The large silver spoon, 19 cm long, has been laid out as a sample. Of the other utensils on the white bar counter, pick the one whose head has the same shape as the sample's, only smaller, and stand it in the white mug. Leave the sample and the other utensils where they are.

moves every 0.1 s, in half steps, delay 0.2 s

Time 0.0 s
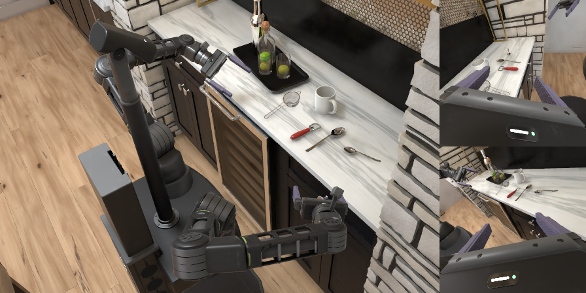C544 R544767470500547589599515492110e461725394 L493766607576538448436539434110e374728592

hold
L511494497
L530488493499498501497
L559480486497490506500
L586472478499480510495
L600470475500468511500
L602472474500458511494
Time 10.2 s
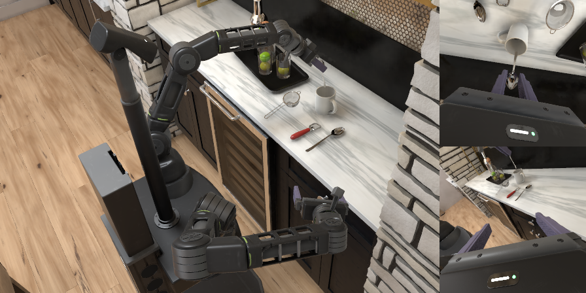C544 R544767470500546589599515492110e461725394 L570758612558577527457500590028e449706569

L494548497
L493562499
L493568499
L493568499
L493560499
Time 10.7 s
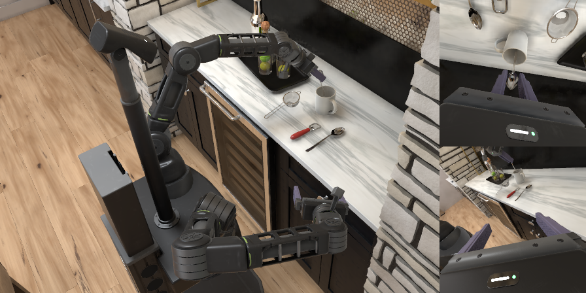C544 R544767470500546589599515492110e461725394 L569773611558577527457501590028e449707569

L493548499
L494532500
L497518500
hold
L497500500
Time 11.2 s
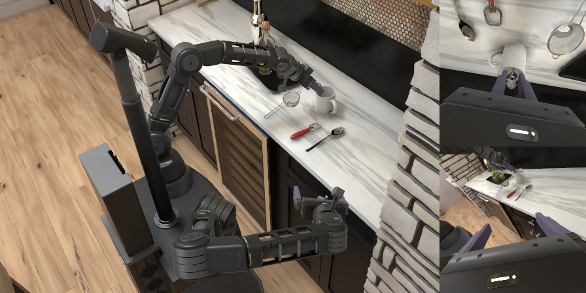C544 R544767470500546589599515492110e461725394 L568785611558577527457501590028e451708569

hold
hold
L497498500500500500520
hold
hold
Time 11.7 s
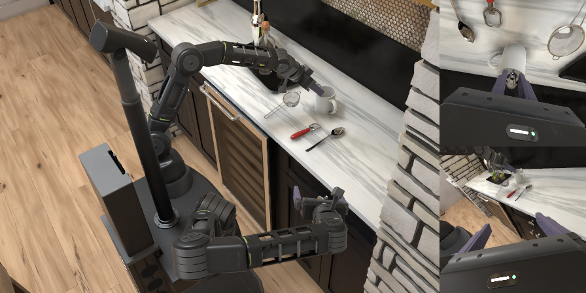C544 R544767470500546589599515492110e461725394 L568785611558577527457501590028e451708569

hold
hold
hold
L494488500
L489472497
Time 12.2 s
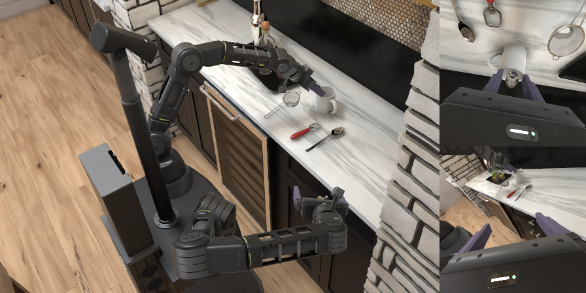C544 R544767470500546589599515492110e461725394 L568785611558577527457500590048e451708569

L480446492500500500512
L469422486
L459408482500500500526
L453406479
L457420483500500500513
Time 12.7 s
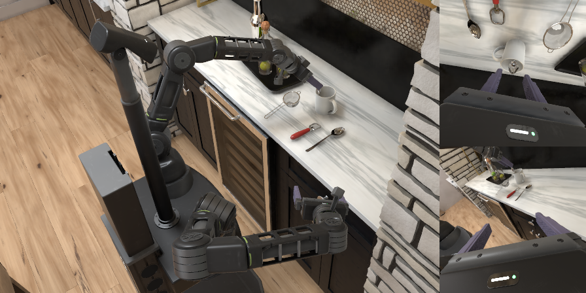C544 R544767470500546589599515492110e461725394 L562769608558577527457500590062e442703568

L467442487
L480468494
L492486497
L497496500
hold
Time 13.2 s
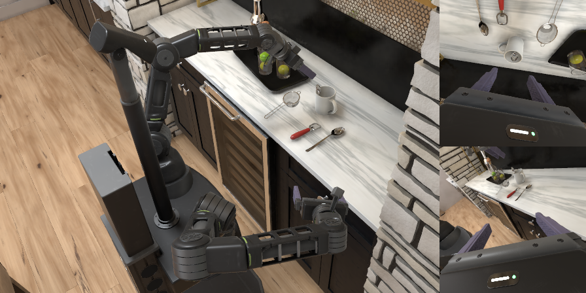C544 R544767470500546589599515492110e461725394 L555756605558577527457500590075e433699566

hold
hold
hold
hold
hold
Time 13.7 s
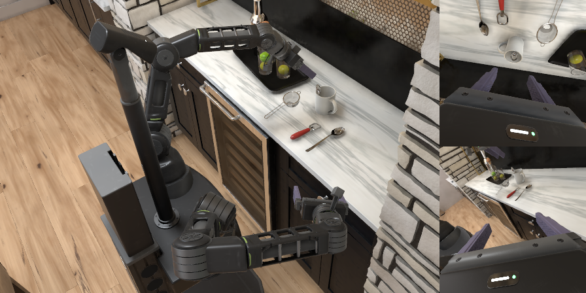C544 R544767470500546589599515492110e461725394 L555756605558577527457500590075e433699566

hold
hold
hold
hold
hold
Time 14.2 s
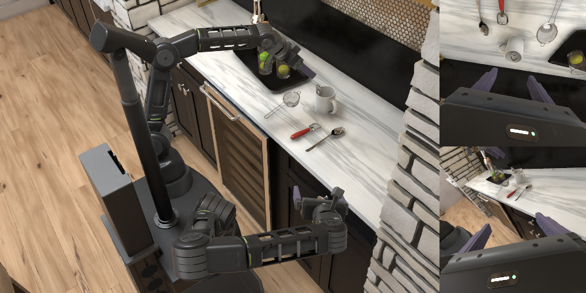C544 R544767470500546589599515492110e461725394 L555756605558577527457500590075e433699566

hold
hold
hold
hold
hold
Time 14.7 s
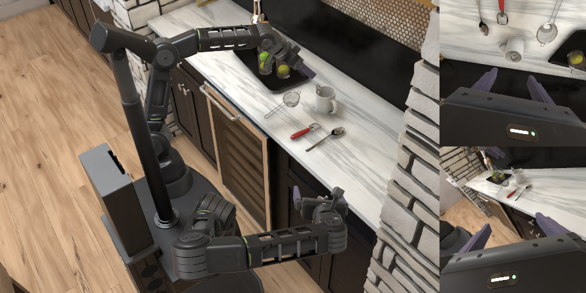C544 R544767470500546589599515492110e461725394 L555756605558577527457500590075e433699566

done
